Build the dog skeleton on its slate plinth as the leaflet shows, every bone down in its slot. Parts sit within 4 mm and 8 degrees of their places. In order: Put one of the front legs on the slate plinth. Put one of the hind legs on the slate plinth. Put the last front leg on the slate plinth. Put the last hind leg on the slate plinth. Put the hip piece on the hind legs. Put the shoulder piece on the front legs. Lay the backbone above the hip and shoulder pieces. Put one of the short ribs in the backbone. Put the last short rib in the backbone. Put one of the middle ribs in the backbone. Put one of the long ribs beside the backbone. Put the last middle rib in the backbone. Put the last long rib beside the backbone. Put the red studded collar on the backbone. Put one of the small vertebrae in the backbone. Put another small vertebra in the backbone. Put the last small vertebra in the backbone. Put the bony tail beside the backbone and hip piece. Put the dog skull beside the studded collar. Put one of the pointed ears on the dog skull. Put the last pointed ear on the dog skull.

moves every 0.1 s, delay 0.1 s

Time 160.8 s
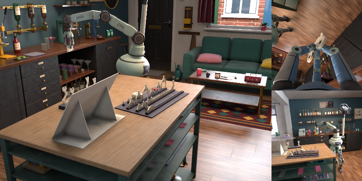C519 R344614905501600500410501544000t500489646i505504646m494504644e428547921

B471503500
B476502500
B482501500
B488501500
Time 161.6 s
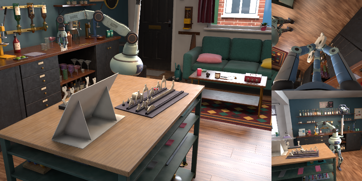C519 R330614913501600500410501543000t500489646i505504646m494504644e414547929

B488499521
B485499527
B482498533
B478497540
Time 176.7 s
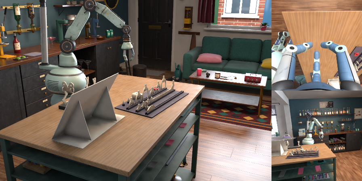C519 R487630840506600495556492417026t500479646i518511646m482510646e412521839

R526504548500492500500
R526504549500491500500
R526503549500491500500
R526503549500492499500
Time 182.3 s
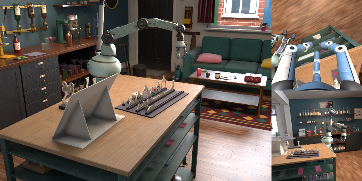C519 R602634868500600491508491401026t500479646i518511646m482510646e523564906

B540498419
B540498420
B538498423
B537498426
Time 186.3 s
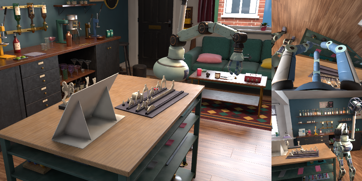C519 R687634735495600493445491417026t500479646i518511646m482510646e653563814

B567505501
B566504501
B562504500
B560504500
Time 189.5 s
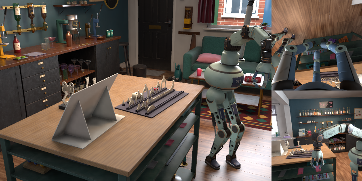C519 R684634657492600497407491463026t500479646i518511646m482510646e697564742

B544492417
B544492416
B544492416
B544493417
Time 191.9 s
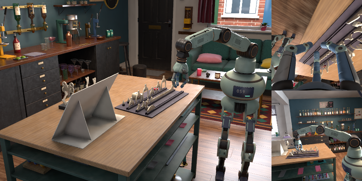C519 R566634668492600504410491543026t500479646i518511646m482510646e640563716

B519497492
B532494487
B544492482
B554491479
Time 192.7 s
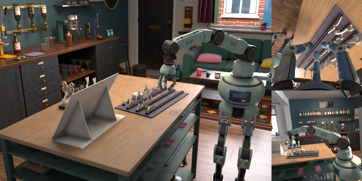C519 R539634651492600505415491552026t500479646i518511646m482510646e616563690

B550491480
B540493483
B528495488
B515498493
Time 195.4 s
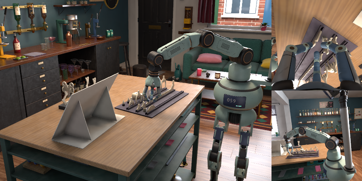C519 R522648644492600504419491557026t500479646i518511646m482510646e603564678

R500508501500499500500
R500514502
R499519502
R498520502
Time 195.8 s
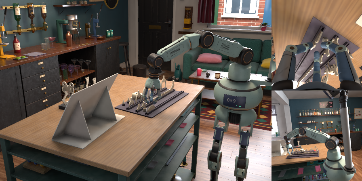C519 R522652645492600504418491557026t500479646i518511646m482510646e602565678

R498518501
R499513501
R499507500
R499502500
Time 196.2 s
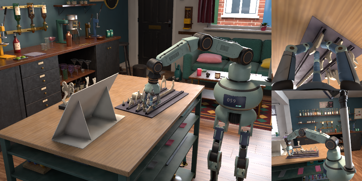C519 R521660645492600504418491557026t500479646i518511646m482510646e600569678

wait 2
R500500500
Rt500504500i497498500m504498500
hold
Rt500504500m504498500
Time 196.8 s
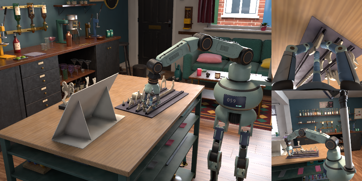C519 R521660645492600504418491557023t500480646i517510646m483509646e600569678

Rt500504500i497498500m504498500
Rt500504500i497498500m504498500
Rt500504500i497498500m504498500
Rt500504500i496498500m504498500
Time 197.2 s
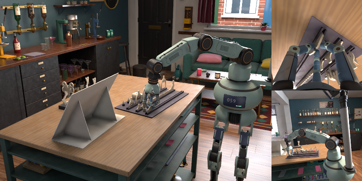C519 R521660645492600504418491557013t500486646i513508646m489507647e600569678

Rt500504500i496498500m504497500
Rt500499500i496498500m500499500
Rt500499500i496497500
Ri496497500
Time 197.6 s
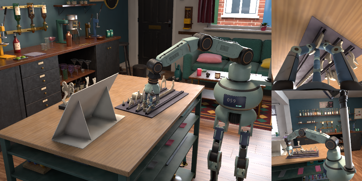C519 R521660645492600504418491557009t500486647i510507647m490506647e600569678

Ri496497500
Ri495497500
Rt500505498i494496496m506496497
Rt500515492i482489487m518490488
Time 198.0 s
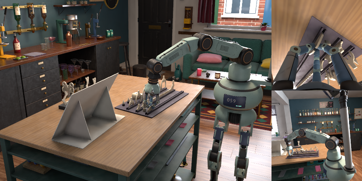C519 R521660645492600504418491557007t500486647i507505648m489506647e600569678

Rt500524486i474484476m528484478
Rt500525484i472483474m529484475
R500496500
R500491500
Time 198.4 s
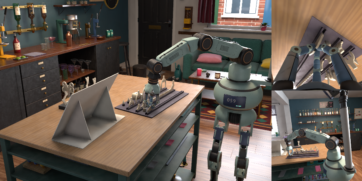C519 R521660645492600504418491557000t500489646i504504645m494504644e600569678

R500484501
R501478502
R504476508500501499500
R508478516500503499500
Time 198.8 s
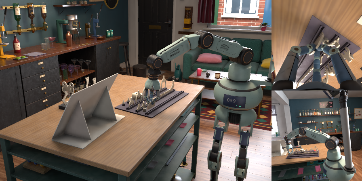C519 R522651646492600504418492557000t500489645i504504645m494504644e602563679

R514483528500505500500
R519488538500507500500
R523491545500508499500
R524493548500508499500
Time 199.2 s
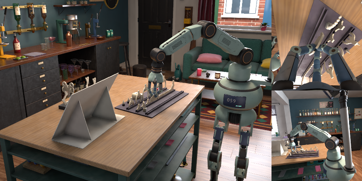C519 R528645659493600504423492563000t500489645i504504645m494504644e606551684

R524494548500508499500
R525493547500508499500
R525493547500508499500
R524493548500508500500
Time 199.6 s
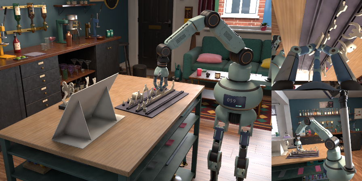C519 R541642683494600504432493573000t500489645i504504645m494504644e616533697

R524494547500508500500
R525494548500509499500
R525493548500509499500
R524493548500508499500
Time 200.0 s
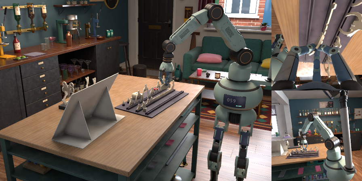C519 R551640703494600504442494581000t500489645i504504645m494504644e623524706

R524494548500508499500
R524494547500508499500
R523494546500508499500
R523494546500508499500
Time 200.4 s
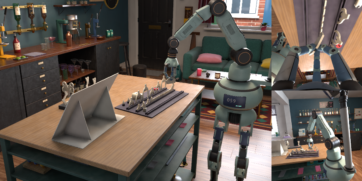C519 R562637724495600503452495588000t500489645i504504645m494504644e630519714

R524493547500508500500
R523493546500508500500
R523494546500508499500
R524494546500508499500
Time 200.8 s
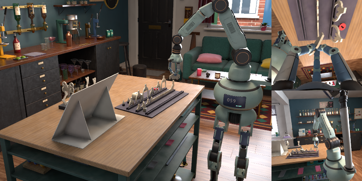C519 R571635741496600503462496592000t500489645i504504645m494504644e636516720

R523494546500508499500
R523494546500508499500
R523494546500508500500
R523494547500508500500
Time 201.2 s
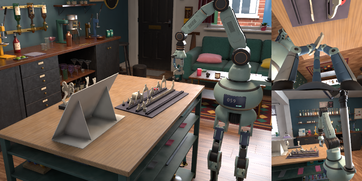C519 R582632764496600502475497597000t500489645i504504645m494504644e642513729

R524494547500508499500
R523494546500508499500
R523494546500508499500
R523494547500508499500
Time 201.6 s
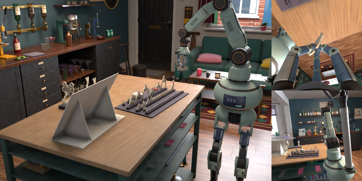C519 R592629782497600501485498599000t500489645i504504645m494504644e644513735

R523494546500508499500
R523494547500508499500
R523494547501508500500
R523494547501508500500
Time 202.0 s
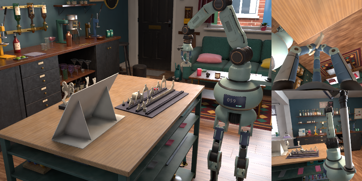C519 R603626804497600501499499600000t500489645i504504645m494504644e647514746

R524494547500508499500
R524494546500508499500
R524494547500508499500
R524494547500508499500
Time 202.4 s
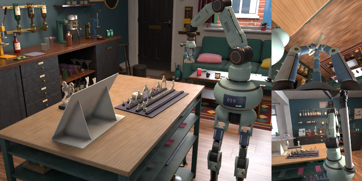C519 R612624822498600501509500600000t500489645i504504645m494504644e649517755

R524494548500508500500
R524494548500508500500
R524494548500508499500
R524494549500508499500
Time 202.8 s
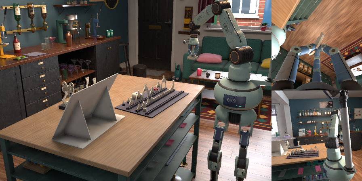C519 R625621845499600499523501597000t500489645i504504645m494504644e653524771

R524495548500509500500
R524495548500509500500
R523494547501508500500
R523494547501508499500
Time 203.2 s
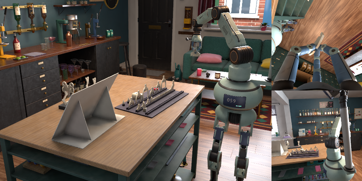C519 R635618866499600499535501594000t500489645i504504645m494504644e657535785

R523495545500507499500
R520496540500506500500
R514497529500505500500
R508497518501503500500
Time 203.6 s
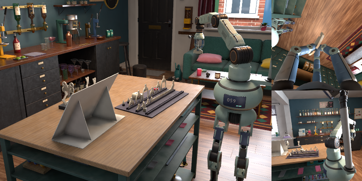C519 R643616882499600498543502590000t500489645i504504645m494504644e660548796

R504498508501502500500
hold
hold
hold
hold
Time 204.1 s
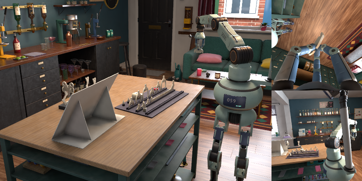C519 R645616885499600499545501589000t500489645i504504645m494504644e661554800

hold
B499500500
B491501500
B478502500
B463503500
B451504499
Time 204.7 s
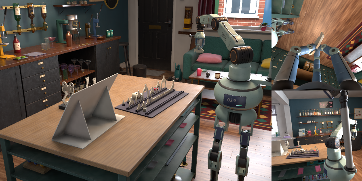C519 R647615889499600499545501589000t500489645i504504645m494504644e666553807

B443504499
B443504499
B447504499
B457504499
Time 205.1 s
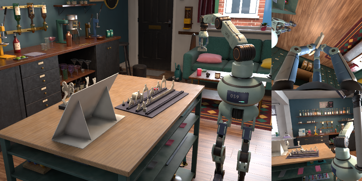C519 R661616911499600499545502589000t500489645i504504645m494504644e679554828

B469503500
B486501500
B496500502
R497498497 B498500507
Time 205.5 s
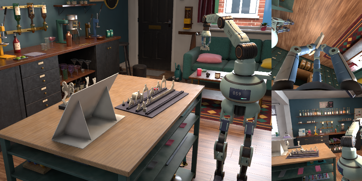C519 R668616921499600498546502589000t500489645i504504645m494504644e683554836

B495500515
B490500522
B485500528
B482500535
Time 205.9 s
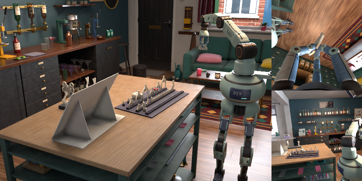C519 R660616921499600499541501591000t500489645i504504645m494504644e680554838

B479500541
B476499547
B474499552
B471499559
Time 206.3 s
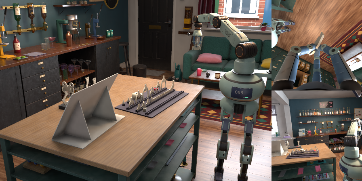C519 R642616923499600499529501596000t500489645i504504645m494504644e672554844

B469499563
B467499568
B465498572
B463498574
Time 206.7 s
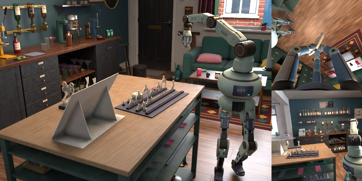C519 R619616922499600499512501599000t500489645i504504645m494504644e663554848

B461498578
B460498581
B460498583
B459498585
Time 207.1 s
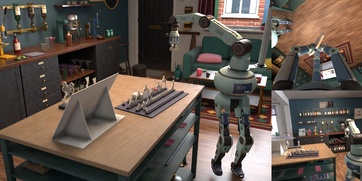C519 R584616913500600499486501599000t500489645i504504645m494504644e644554853

B458498585
B458497585
B458497585
B459498583
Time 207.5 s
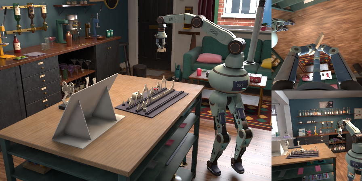C519 R553616895500600499461501592000t500489645i504504645m494504644e626554852

B460498581
B461498580
B462498579
B463498576
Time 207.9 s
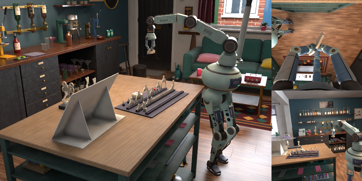C519 R529616871500600499440501580000t500489645i504504645m494504644e610554848

B465498572
B467499566
B469499563
B472499557
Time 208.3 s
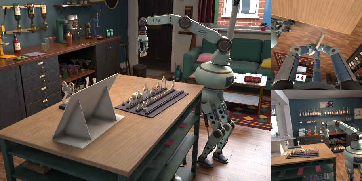C519 R513616846501600499424501566000t500489645i504504645m494504644e598554841

B475499552
B477500547
B480500540
B483500533
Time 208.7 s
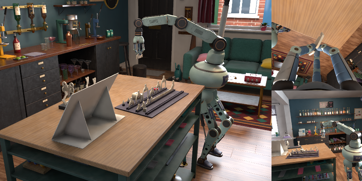C519 R505616826501600499415501553000t500489645i504504645m494504644e591554835

B487500527
B490500521
B493500514
B496500507
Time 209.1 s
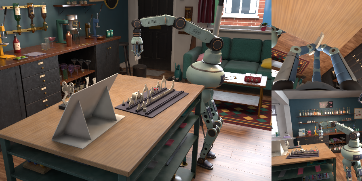C519 R503616816501600499412501547000t500489645i504504645m494504644e587554831

B498500502
B495500500
B489501500
B482501500
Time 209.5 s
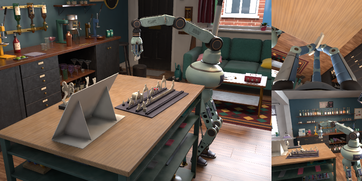C519 R502616816501600499411501546000t500489645i504504645m494504644e586554832

B475502499
B470502499
B465502500
B461502500
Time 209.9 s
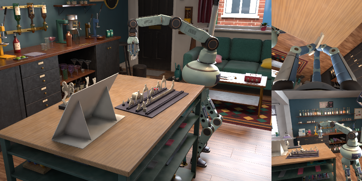C519 R493616821501600499411501546000t500489645i504504645m494504644e578554837

B456503499
B451504499
B447504499
B442504499
